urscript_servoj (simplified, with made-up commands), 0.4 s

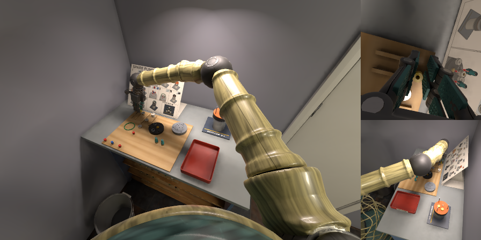R joints 102 8 58 64 -64 -56 -5, 945 98 922, 15 19 -97, 80 -60 0, 17. Torso joints 667. Base. Head -13 43. Camera 132 -19 1521, 71 -16 -68, -23 -97 0
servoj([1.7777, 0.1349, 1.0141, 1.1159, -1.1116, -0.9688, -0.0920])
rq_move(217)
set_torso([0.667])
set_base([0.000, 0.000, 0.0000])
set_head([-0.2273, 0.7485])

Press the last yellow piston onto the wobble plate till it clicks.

servoj([1.9108, 0.1899, 0.9680, 1.3436, -1.2004, -0.8551, 0.1643])
rq_move(234)
set_torso([0.666])
set_base([0.000, 0.000, -0.0003])
